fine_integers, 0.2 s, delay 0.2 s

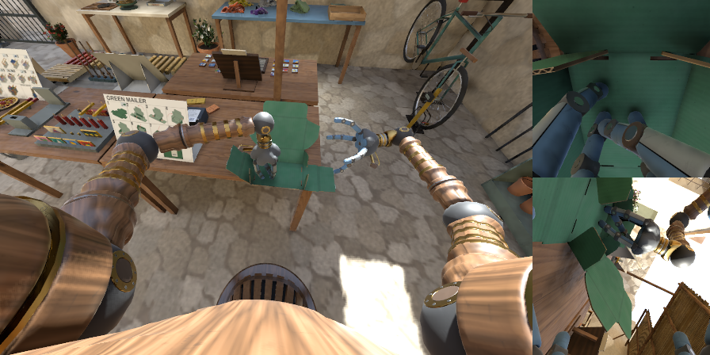R 702 -249 945, -16 97 -19, 34 24 91, 195, tips 0 -127 167, 127 0 167, 0 128 167, -127 0 167. L 627 55 832, -2 -6 -100, 72 69 -5, 0, tips 0 -27 161, 33 -5 189, -1 -35 190, -32 -4 189. Base. Camera 106 5 1541, 56 6 -83, 10 -99 0
70226,-24902,94469,-2367,-21763,-17350,19540,0,-12707,16695,12726,2,16707,-1,12781,16699,-12744,-2,16717,62696,5469,83160,12338,28835,-937,0,0,-2657,16122,3264,-520,18873,-85,-3516,18999,-3171,-353,18937,0,0,0

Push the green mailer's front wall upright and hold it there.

70408,-18977,93942,-1386,-21594,-16996,19540,0,-12459,16865,12162,2,17033,-1,12304,16976,-12283,-2,16987,62669,5493,82042,12279,28619,-1064,0,0,-2755,16030,4864,-18,19272,-86,-3281,18958,-3174,-278,18968,1,-9,5
